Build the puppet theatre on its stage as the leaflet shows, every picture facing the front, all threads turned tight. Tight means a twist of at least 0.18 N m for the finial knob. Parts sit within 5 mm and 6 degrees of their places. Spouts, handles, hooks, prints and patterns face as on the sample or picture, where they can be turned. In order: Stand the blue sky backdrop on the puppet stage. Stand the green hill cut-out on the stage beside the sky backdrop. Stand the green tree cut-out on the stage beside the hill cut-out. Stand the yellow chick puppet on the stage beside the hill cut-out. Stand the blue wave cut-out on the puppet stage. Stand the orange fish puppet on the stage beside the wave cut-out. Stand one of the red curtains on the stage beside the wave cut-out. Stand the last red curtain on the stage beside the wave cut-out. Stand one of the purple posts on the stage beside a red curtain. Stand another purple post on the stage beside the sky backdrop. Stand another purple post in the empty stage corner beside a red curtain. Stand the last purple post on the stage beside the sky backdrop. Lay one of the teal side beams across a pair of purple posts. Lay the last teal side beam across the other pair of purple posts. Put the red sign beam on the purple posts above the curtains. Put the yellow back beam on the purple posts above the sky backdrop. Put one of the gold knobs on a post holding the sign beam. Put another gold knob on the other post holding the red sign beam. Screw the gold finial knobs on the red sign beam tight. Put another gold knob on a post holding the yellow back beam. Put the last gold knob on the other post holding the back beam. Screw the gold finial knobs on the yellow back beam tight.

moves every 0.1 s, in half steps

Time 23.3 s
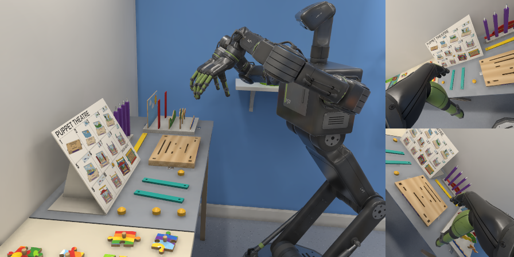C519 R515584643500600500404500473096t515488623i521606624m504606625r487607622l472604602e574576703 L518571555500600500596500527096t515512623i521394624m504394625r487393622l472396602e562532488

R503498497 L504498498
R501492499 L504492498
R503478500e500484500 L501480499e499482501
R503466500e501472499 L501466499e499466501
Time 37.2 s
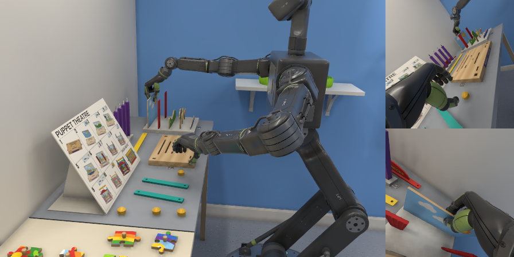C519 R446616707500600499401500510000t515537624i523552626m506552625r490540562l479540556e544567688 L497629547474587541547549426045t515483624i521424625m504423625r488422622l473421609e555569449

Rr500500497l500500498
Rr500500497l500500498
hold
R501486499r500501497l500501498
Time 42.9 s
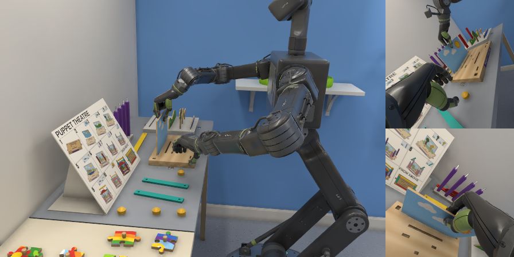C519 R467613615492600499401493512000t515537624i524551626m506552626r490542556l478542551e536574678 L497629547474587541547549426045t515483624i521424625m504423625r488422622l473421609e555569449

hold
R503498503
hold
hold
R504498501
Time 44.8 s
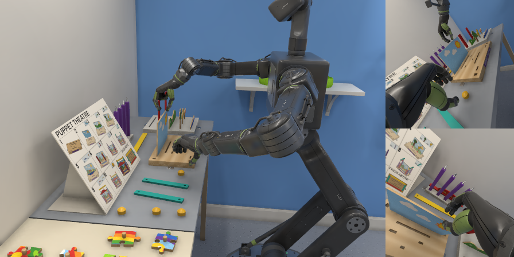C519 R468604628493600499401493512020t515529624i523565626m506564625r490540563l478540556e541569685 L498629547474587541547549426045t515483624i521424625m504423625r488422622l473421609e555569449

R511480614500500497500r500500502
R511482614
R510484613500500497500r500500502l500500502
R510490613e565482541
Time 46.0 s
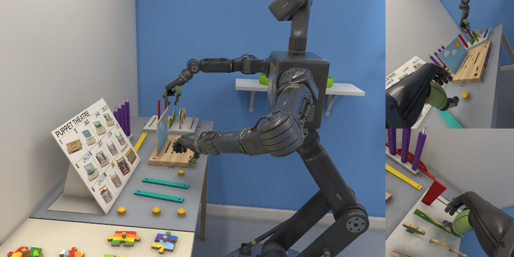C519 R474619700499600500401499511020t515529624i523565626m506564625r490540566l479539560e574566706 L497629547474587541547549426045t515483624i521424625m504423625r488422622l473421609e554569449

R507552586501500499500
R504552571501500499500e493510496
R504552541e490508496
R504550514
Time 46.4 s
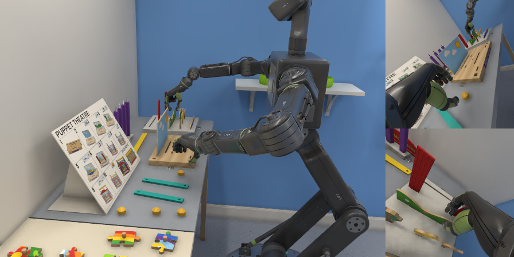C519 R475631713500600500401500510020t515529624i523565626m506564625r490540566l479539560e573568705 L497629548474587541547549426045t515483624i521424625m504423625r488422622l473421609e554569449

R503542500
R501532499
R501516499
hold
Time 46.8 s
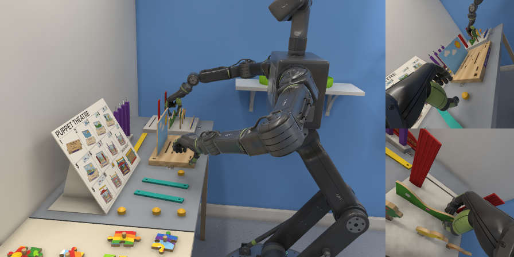C519 R475637713500600500401500510020t515529624i523565626m506564625r490540566l479539560e572571704 L498629547474587541547549426045t515483624i521424625m504423625r488422622l473421609e554569449

hold
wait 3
R501496496
R500496494
R500496497
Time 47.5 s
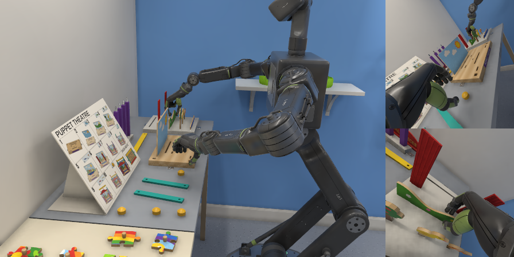C519 R475637713500600500401500510020t515529624i523565626m506564625r490540566l479539560e572571704 L497629547474587541547549426045t515483624i521424625m504423625r488422622l473421609e554569449

hold
hold
Rt500504500i500494500m500495500
hold
Rt500504500i500493499m500495500
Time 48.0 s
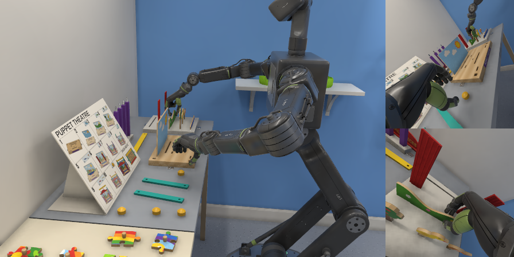C519 R475637713500600500401500510014t515532624i524560626m506561626r490540566l479539560e572571704 L497629547474587541547549426045t515483624i521424625m504423625r488422622l473421609e554569449

Rt500504500i500493499m500494500
Rt500504500i500494500m500495500
Rt500504500i500495500m500494500
Rt500504500i500496500m500495500
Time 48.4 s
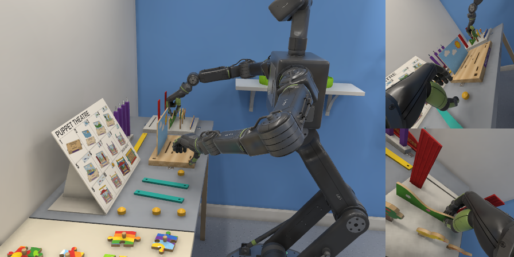C519 R475637713500600500401500510003t515536624i524554626m506554626r490540566l479539560e572571704 L497629547474587541547549426045t515483624i521424625m504423625r488422622l473421609e554569449

Rt500502499i500498499m500499499
Rt501508497i499496498m500497497r500501498l500500498
Rt501514495i498494497m499495496r500500497
Rt501516495i498493497m499494497r500500497l501500497
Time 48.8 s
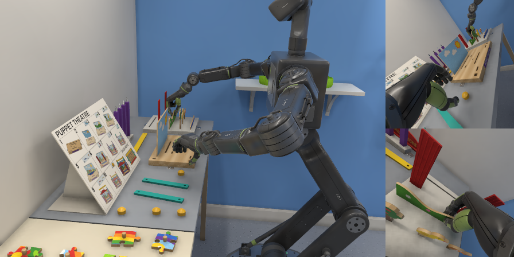C519 R475637713500600500401500510001t515537624i524553625m506553625r490540565l479539558e572571704 L497629547474587541547549426045t515483624i521424625m504423625r488422622l473421609e554569449

Ri498492497r500500497
Rm500494497r500500497l501500498
Rt502514495r500500497l500500498
Rr500500497l500500498
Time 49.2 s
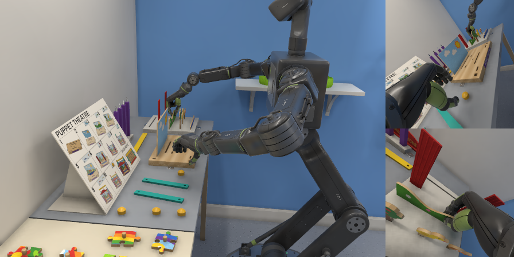C519 R475637713500600500401500510000t515538624i524553625m506553625r490540561l479540556e572571704 L497629547474587541547549426045t515483624i521424625m504423625r488422622l473421609e554569449

R501496499
R501482499r500501497l500501498
R501466499
R503454497
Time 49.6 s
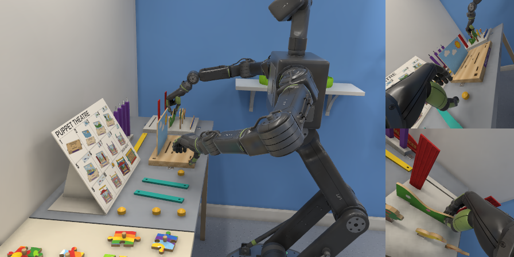C519 R474634713500600500401500510000t515538624i524553625m507553625r490541558l479540553e573570705 L497629547474587541547549426045t515483624i521424625m504423625r488422622l473421609e554569449

R502444494r499501498l500501498
R503428487
R506414481
R510406474r500502499
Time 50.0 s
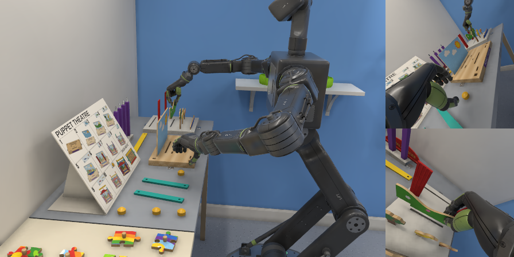C519 R475619710500600500401500511000t515538624i524553625m507553625r490541556l478541551e575566706 L497629548474587541547549426045t515483624i521424625m504423625r488422622l473421609e554569449

R515408462
R527428439500500503500
R539452414500500506500
R542468401501500508500
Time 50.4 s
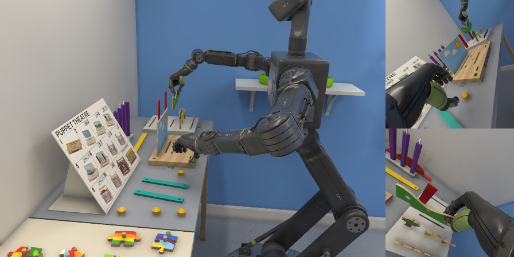C519 R480603697497600501401497511000t515538624i524553625m507553625r490543556l478541551e581561708 L497629547474587541547549426045t515483624i521424625m504423625r488422622l473421609e554569449

R540478394501500511500
R530488390501500511500
R519496388499500513500
R508502385501498514500e470506495
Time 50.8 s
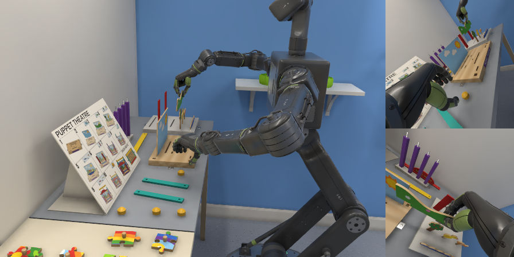C519 R486600674488599502401487511000t515538624i524553625m507553625r490543556l478541551e583561708 L498629547474587541547549426045t515483624i521424625m504423625r488422622l473421609e554569449

R503510388501500517500e454512489
R498524394500500518500e449532485
R495542397498500520500e443550477
R490552403496502523500e443558471
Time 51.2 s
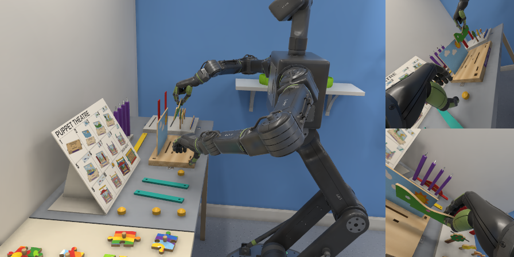C519 R485606650474597502404474511000t515538624i524553625m507553625r490543556l478541551e572568705 L497629547474587541547549426045t515483624i521424625m504423625r488422622l473421609e554569449

R489558407496502526500e444566464
R487560412497502524500
R489560413497500524500
R490556427498500520500 L503498500
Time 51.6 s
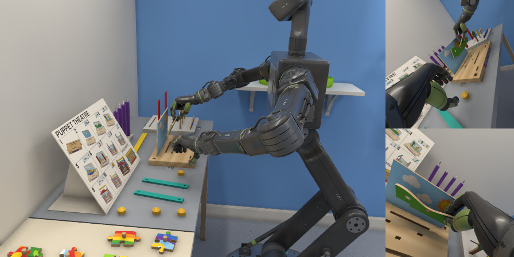C519 R481619629457590500410457512000t515538624i524553625m507553625r490543556l478541551e561584695 L497629547474587541547549426045t515483624i521424625m504423625r488422622l473421609e554569449

R492552442500502516500
R495540469499502510500
R499530492499500504500e499516489
R501518501m499495498e501502499
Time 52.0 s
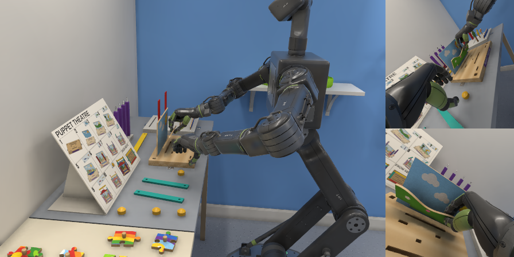C519 R480629621450587500414451513000t515538624i524553625m507553625r490543556l478541551e558593688 L498629547474587541547549426045t515483624i521424625m504423625r488422622l473421609e554569449

hold
hold
hold
hold
hold
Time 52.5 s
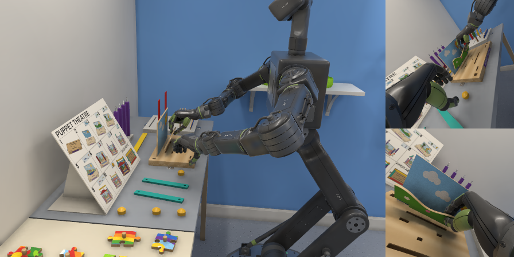C519 R480630621450587500414451513000t515538624i524553625m506554625r490543556l478541551e558593688 L498629547474587541547549426045t515483624i521424625m504423625r488422622l473421609e555569449

R502498504
hold
hold
hold
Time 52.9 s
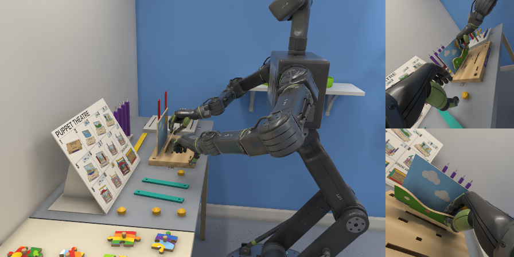C519 R480630621450587500414451513000t515538624i524553625m506554625r490543556l478541551e558593688 L498629547474587541547549426045t515483624i521424625m504423625r488422622l473421609e554569449

R507508498497504500500
R510516498496508502500
R511514499496506502500
R511508499499502499500
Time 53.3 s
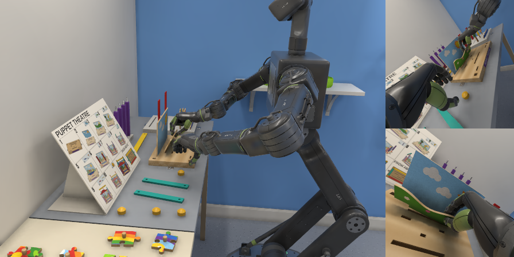C519 R482633621450586499415451518000t515538624i524553625m506554625r490543556l478541551e559596687 L498629547474587541547549426045t515483624i521424625m504423625r488422622l473421609e554569449

R508502499500500494500
R503500500499500492500
R493496502497498482500
R486494504497496473500
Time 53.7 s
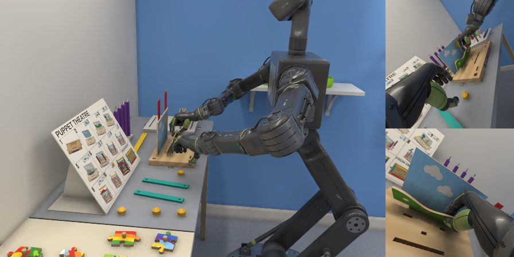C519 R481633621459591498410460517000t515538624i524552625m506554625r490543556l478541551e558594687 L498629547474587541547549426045t515483624i521424625m504423625r488422622l473421609e554569449

R486494507497496473500
R486494507497498482500
R488500508501498501500
R489502506506498521500e509508502
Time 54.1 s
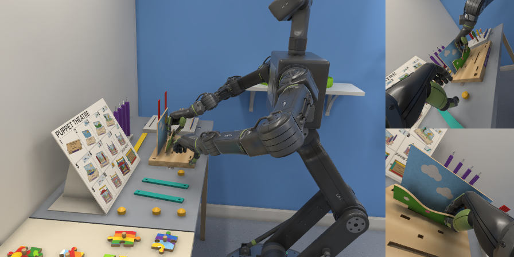C519 R478633622465594497407466515000t515538624i524553625m506554625r490543556l478541551e555591688 L498629547474587541547549426045t515483624i521424625m504423625r488422622l473421609e554569449

R495508503509500529500e510520495
R496510499510502528500e508526488
R497506497505502518500i497490496m500493497
hold
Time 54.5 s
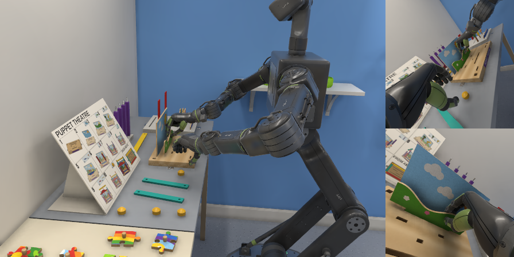C519 R476635622451587502414451514000t515539624i524554626m506555626r490543556l478541551e556595686 L498629547474587541547549426045t515483624i521424625m504423625r488422622l473421609e554569449

hold
hold
hold
R501500501t501506498i499494498m499496498
R501502501501500501500t500501500i501500500m500499500
